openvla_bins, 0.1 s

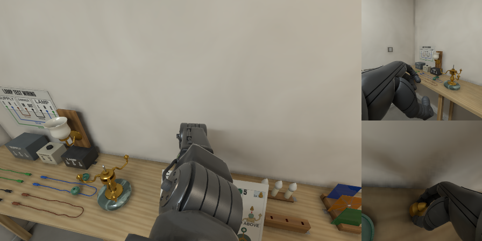R 116 323 928, 0 82 57, 83 -32 46, 18, tips 12 24 104, 20 57 105, 5 53 105, -8 34 54, -17 33 49. L -264 515 106, 20 6 98, 79 59 -20, 20, tips 13 -17 90, 14 -62 91, 5 -36 63, -8 -34 55, -18 -33 50. Base. Head -77 34. Camera 1603, 0 -83 -56

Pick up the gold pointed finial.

128 125 126 128 128 128 9 128 125 129 128 128 128 128 128 128 128 128 128 128 128 127 128 128 128 128 128 128 64 128 128 128 128 128 128 128 128 128 128 128 128 128 128 128 128 128 128 128 128
